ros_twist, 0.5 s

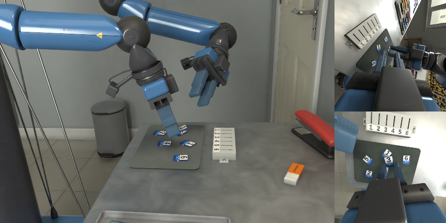R 516 134 832, 25 17 -95, 71 -70 5, 23. L 535 226 881, 17 -85 -50, -30 -52 80, 24. Base. Camera 923 -392 1130, -58 73 -36, 80 60 -7

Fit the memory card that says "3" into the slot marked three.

right_twist: {linear: {x: 0.018, y: 0.047, z: 0.013}, angular: {x: 0.09, y: -0.30, z: 0.62}}
right_gripper: {position: 0.000}
left_twist: {linear: {x: -0.003, y: 0.022, z: -0.017}, angular: {x: 0.00, y: 0.00, z: 0.00}}
left_gripper: {position: 0.024}
cmd_vel: {linear: {x: 0.000, y: 0.000}, angular: {z: 0.000}}
